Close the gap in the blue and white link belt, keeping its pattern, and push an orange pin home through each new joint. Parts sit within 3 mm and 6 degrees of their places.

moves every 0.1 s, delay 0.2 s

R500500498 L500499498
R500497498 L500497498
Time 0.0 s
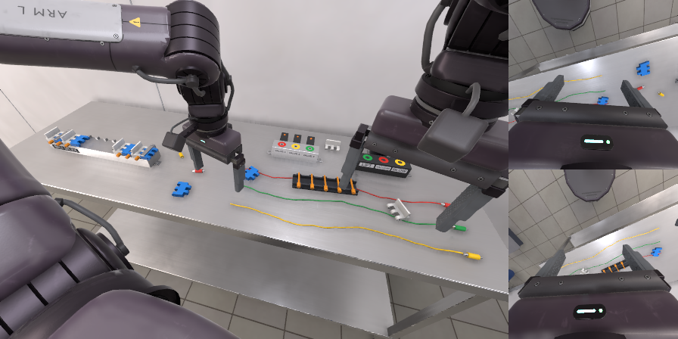C543 R545559296500600500418500557110e581492230 L479589338500600500418500557110e413507305

R500491498e499492501 L500491499e502491501
R501483498e500484501 L500483499e502482501
R501477498e499479501 L501476498e502478501
R500475498e497478501 L501474497e502477500
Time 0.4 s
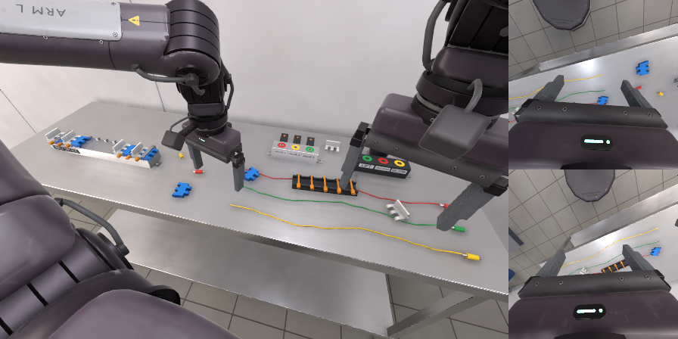C543 R545558296500600500417500556110e581493229 L479588338500600500418500557110e413508305

R500476498e498479501 L500476498e502478500
R500478498e499480502 L500478499e502479501
R500480499e499480502 L500479499e502479501
R500480499e499480502 L500479498e502479501
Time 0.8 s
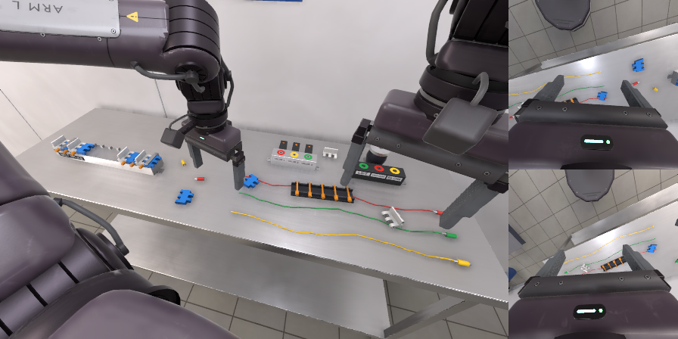C543 R545557296500600500418500557110e580493229 L479587338500600500418500557110e413508305

R500480498e500480501 L500480498e502480502
R500483497e502481502 L500483498e502480503
R501489498e503486503 L500489498e502484504
hold
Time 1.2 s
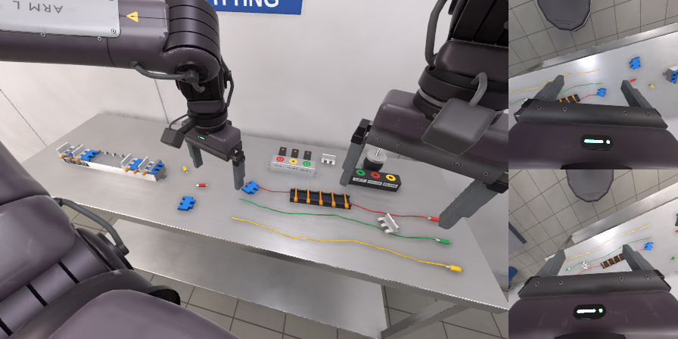C543 R545557296500600500418500557110e580493229 L479587338500600500418500557110e413508304

hold
R500499498
hold
hold
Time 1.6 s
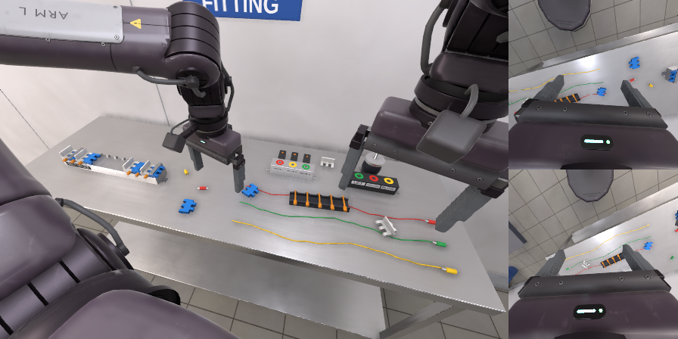C543 R545559296500600500418500557110e581492230 L479589338500600500418500557110e413507305

B502501497
B508504487
B519508471
L502500502 B530512455
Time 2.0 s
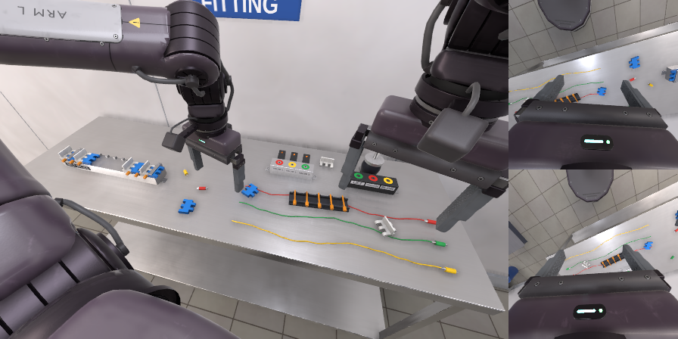C543 R545559296500600500417500557110e581492230 L479589338500600500418500557110e412507305

B537514443
B541516436
B542516436
B540515440
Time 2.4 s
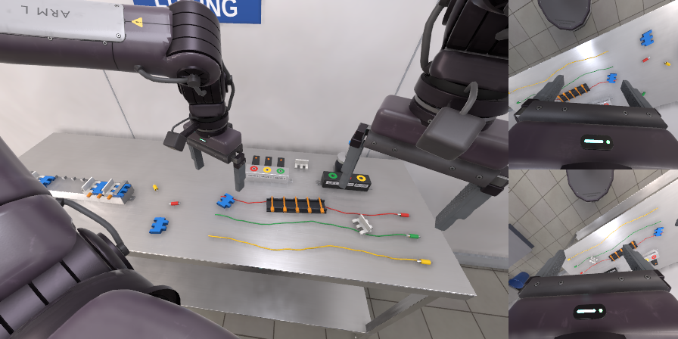C543 R545559297500600500418500557110e581492230 L480589339500600500418500557110e411507301

B533512449
B524509462
B513505479
hold
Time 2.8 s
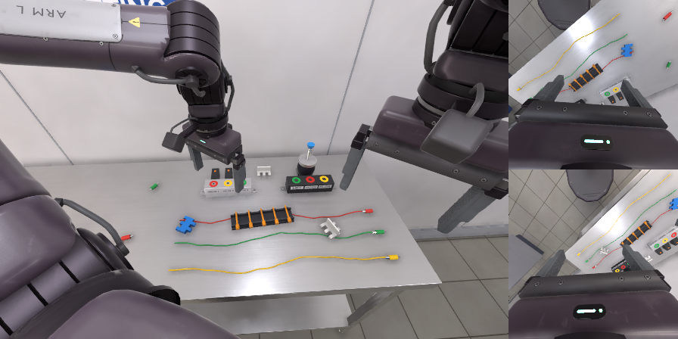C544 R545559295500600499418500557110e580492227 L479589337500600499418500557110e410507300

hold
hold
hold
hold
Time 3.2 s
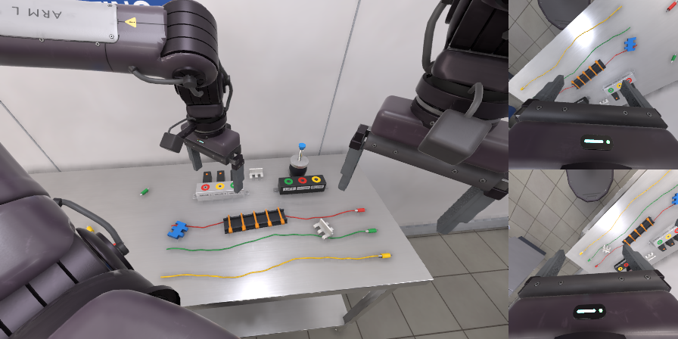C543 R544558296500600500417500556110e581492229 L479589337500600500418500557110e412507305

hold
hold
hold
hold
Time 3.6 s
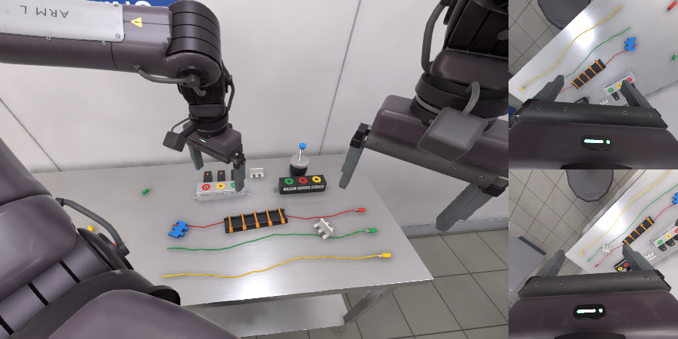C543 R545559297500600500418500557110e581492229 L479589338500600499418500557110e413507305

hold
hold
L501500500
L500499502500501499500
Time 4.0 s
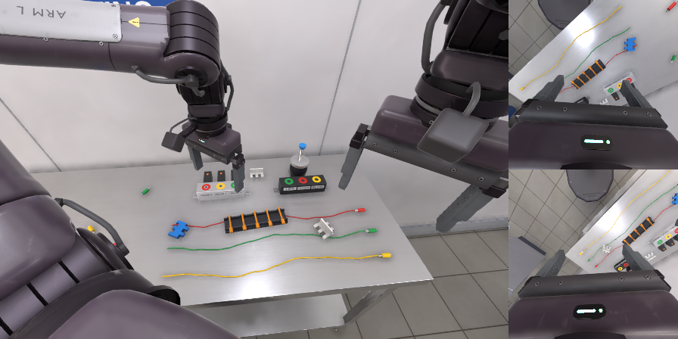C543 R545559296500600500418500557110e581492230 L479589338500600500418500557110e413507305

L498499502499502497500
L496498502499503495500
L495498503499504494500
L495499505499505493500e489510497
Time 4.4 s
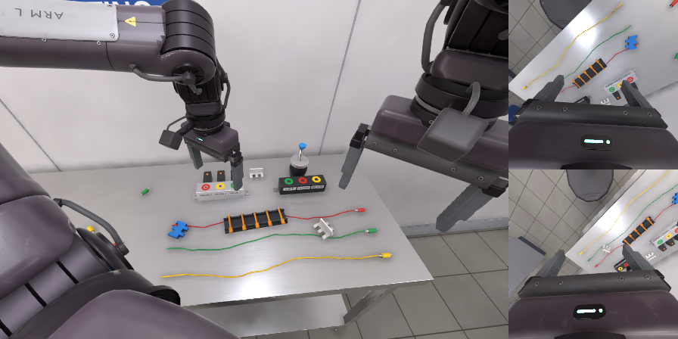C543 R545559296500600500418500557110e581492229 L478589339503600499419503558110e411508305

L496500506499506492500e488511496
L497501506499507491500
L498503506499508490500
L499504506499510488500
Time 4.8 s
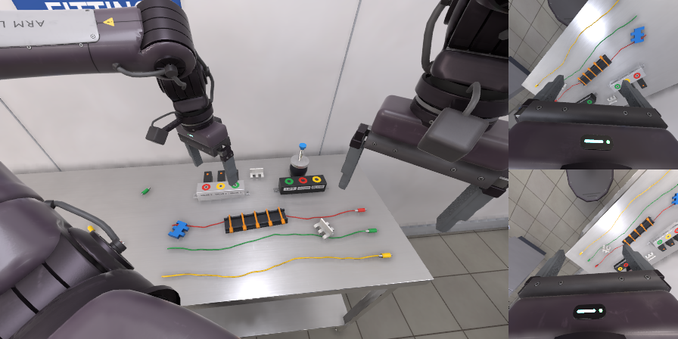C543 R545559296500600500417500557110e581492230 L477589342515599496425514565110e405514303

L501506505500512487500
L504507504500514486500
L508509503501516485500e490532505
R501500498 L513511502502518484500e493537509
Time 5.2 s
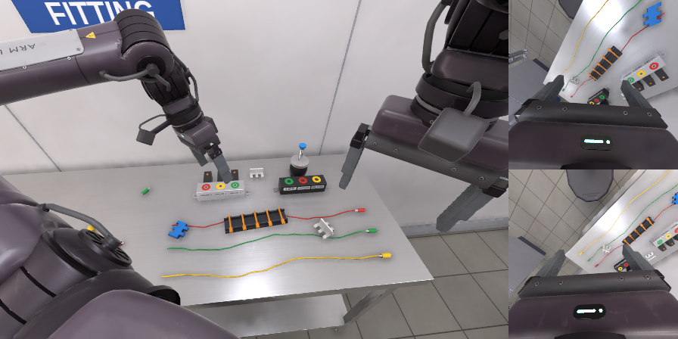C543 R545559296500600500418500557110e581492229 L477591345532594491441528576110e398526303

L519512500503520483500e496538511
L524513498505522482500e502538513
L529513496507523482500e507538517
L535512493508525483500e513537521
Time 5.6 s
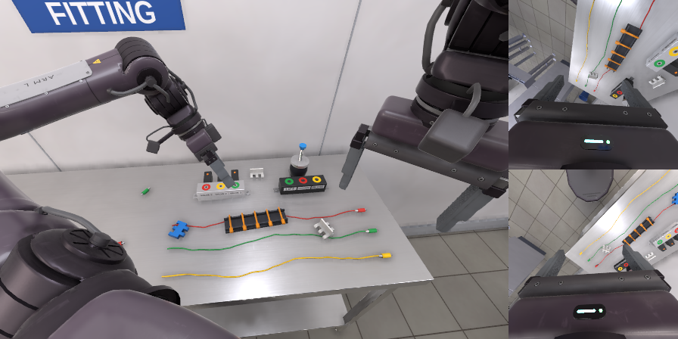C543 R545559296500600500417500557110e582492230 L484597347551584481474536590110e395541306

L540510490509527483500e520534525
L543510487511529483500e525531527
L546508485513530482500e529524528
L547506482514531483500e533517526
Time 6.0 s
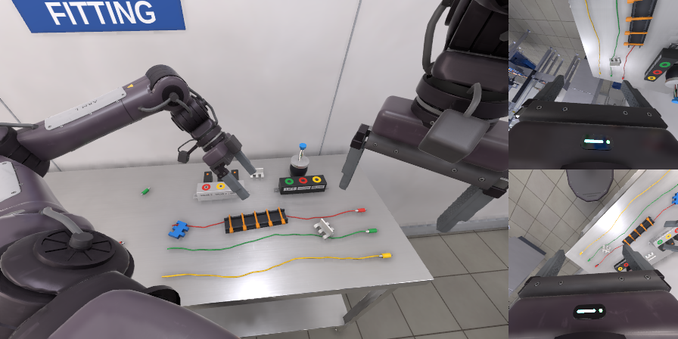C543 R545559296500600500418500557110e582492229 L500602344562571467520525595110e400556314

L547504479516531484500e537510528
L545503478517532486500e541503526
L542503478518532487500e544497526
L539504478519533487500e545490523
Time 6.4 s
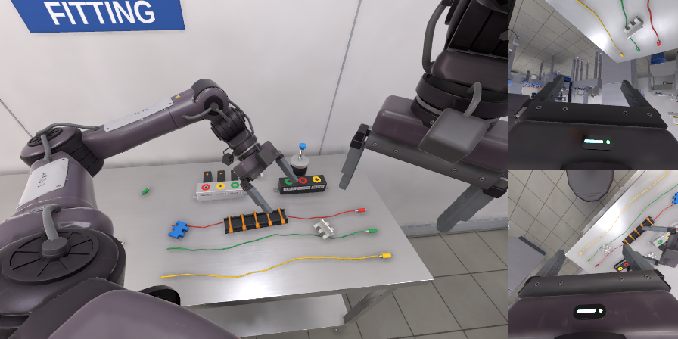C543 R545559296500600500418500557110e581492229 L520605336560565453565495576110e414564326

L534505480520533489500e545484518
L528505483521532491500e545478517
L523505487521531492500e542473512
L519505492521530493500e540470507
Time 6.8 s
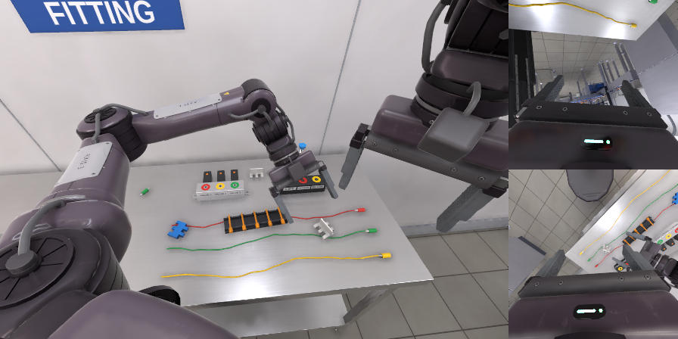C543 R545559296500600500418500557110e581492229 L536607328545570445589465529110e433560336

L514505497521529495500e539470503
L510503503521528497500e536468500
L507501509520526499500e534465496
L504500513519524500500e531466493
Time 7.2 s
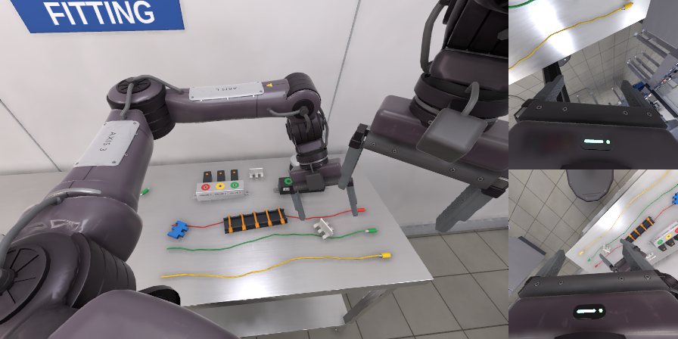C543 R544559296500600500418500557110e580492229 L544610326528584453586457474110e450547339

L502498516518522501500e526469491
L500495519517520501500e524470489
L498492520516518502500e521472487
L497491520515516503500e519476487
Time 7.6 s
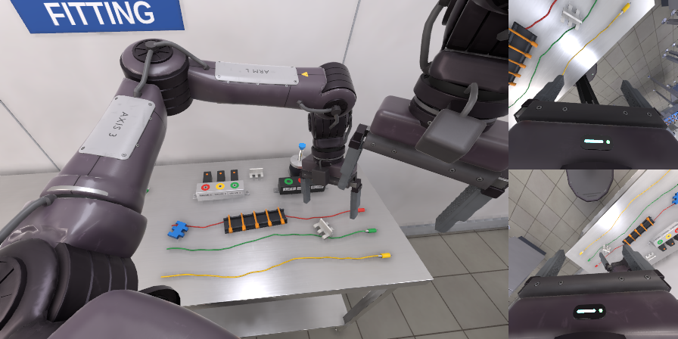C543 R544559296500600500418500557110e580492229 L545610333513595471569470434110e462533337

L497490519513514503500e518479487
L497489518511512503500e515481488
L497490516509510503500e513486490
L497491513507507503500e510490492
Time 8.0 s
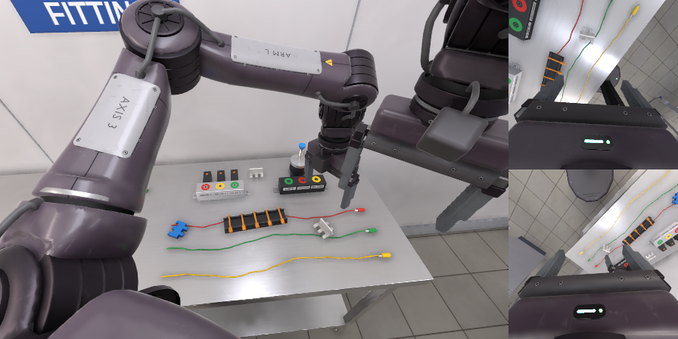C543 R544559296500600500418500557110e580492229 L544606343505599489552488415110e469521331

L497493509506505502500e508492493
L498495505504503501500
L499497501
hold
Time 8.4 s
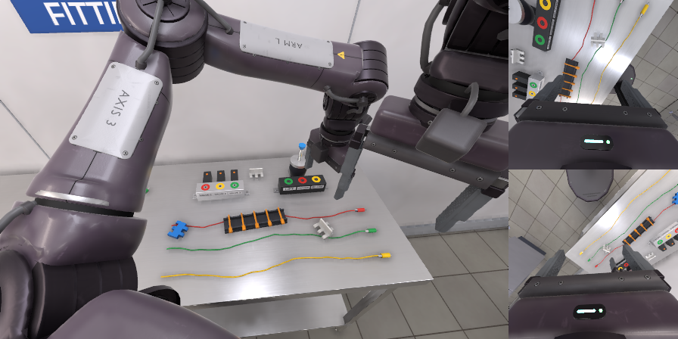C543 R544559296500600500418500557110e580492229 L543602348500600499543499410110e472515327

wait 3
L500499497
hold
L499499497
L499499498
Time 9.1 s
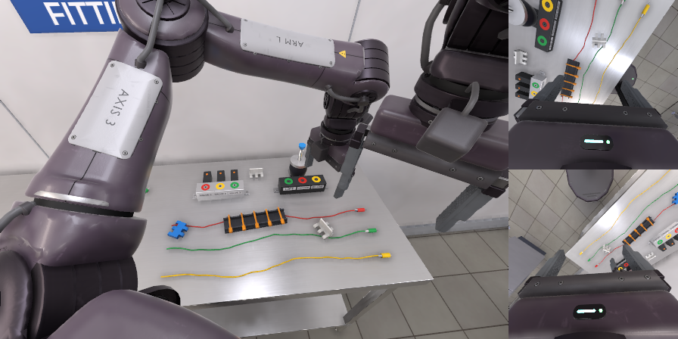C543 R544559296500600500418500557110e580492229 L543602348500600500543500410110e473515327

hold
L501499499500500500466
L509499500
L518500501
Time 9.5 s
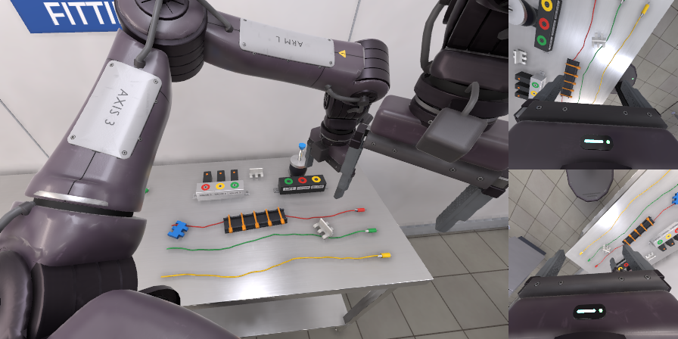C543 R544559296500600500418500557110e580492229 L543602348500600500543500410110e472515327

L531501504501499501500
L538503505501498501500
L529514502
L513526501
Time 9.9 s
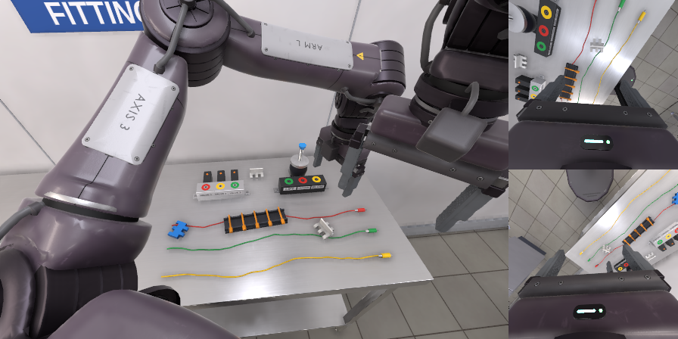C543 R544559296500600500418500557110e581492229 L552602350500600500543500410099e482516324

L503533500
L498535500
L497536499500499499500
L499536499
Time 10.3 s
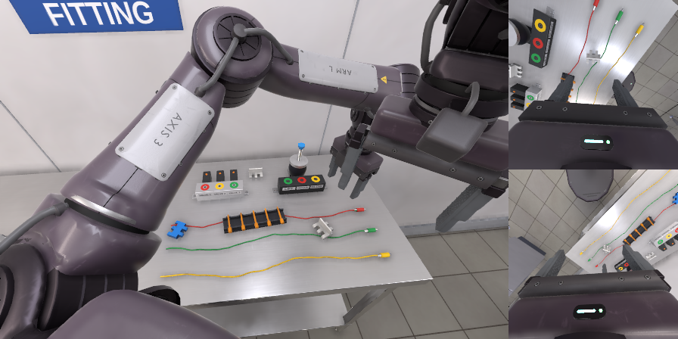C543 R544559296500600500418500557110e580492230 L559612351499600500544501410076e491523324

L500536499
L500536498
L500536498
L499535499e508528502
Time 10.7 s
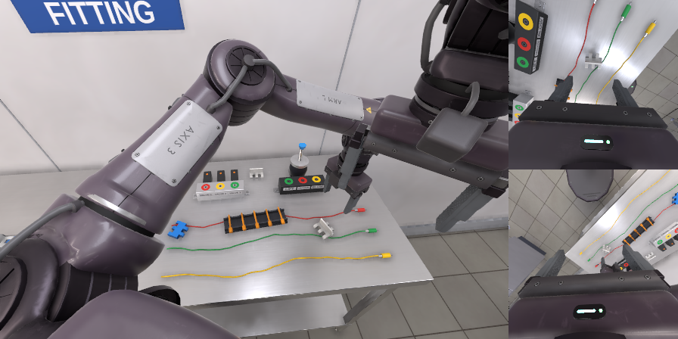C543 R544559296500600500418500557110e580492229 L559629351499600500545500411076e493532327

L498535499e506528502
L498535499e508527499
L499530499e507525499
L500522499e506522499
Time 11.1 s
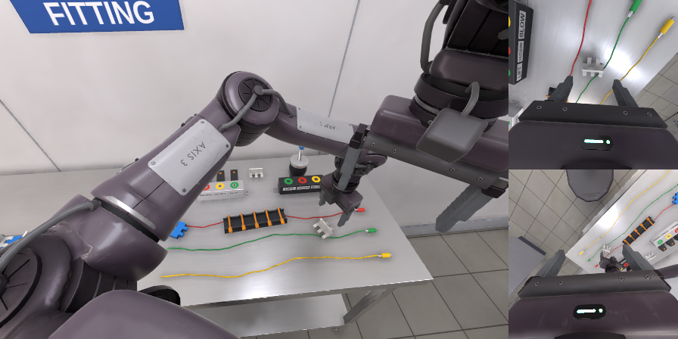C543 R544559296500600500418500557110e580492229 L559645351499600500545500411076e495543328

L500511498e504515499
L499503498
hold
L499499499
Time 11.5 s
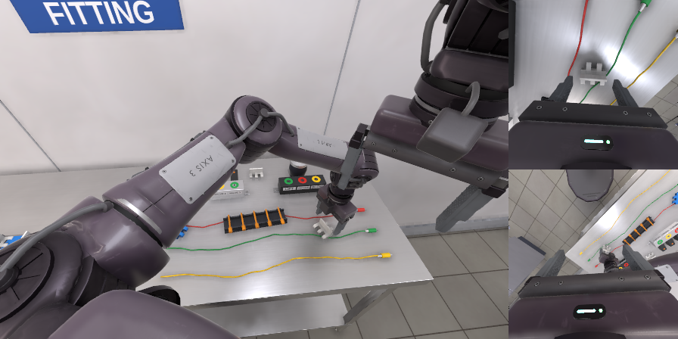C543 R544559296500600500418500557110e580492229 L559655351500600500545500411076e496551328

hold
hold
hold
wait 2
L498498499
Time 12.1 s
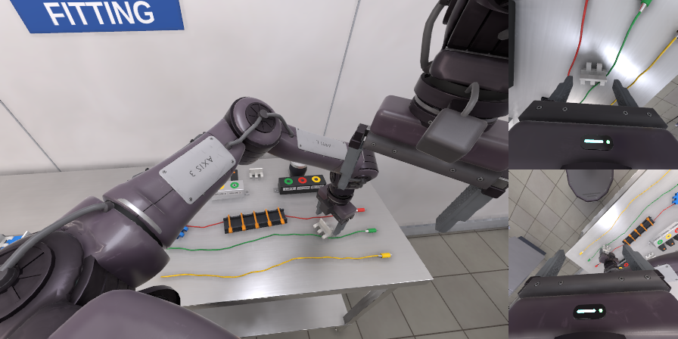C543 R544559296500600500418500557110e580492229 L559656351500600500545500411076e496552328

hold
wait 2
L499510498
L498520498
L498524499
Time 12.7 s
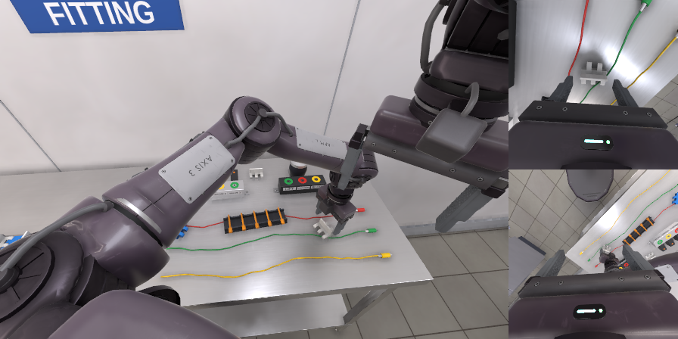C543 R544559296500600500418500557110e580492229 L559655351500600500545500411076e496552328

L499521499
L499513498
L499503499
hold
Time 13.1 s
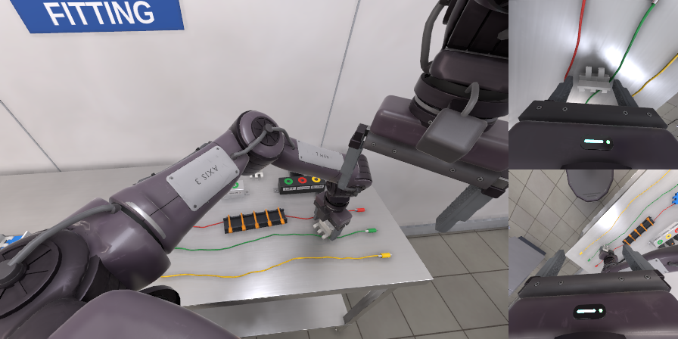C543 R544559296500600500418500557110e580492229 L559665351499600500545500411076e498558326

L499499499500500499471
hold
hold
L499499498
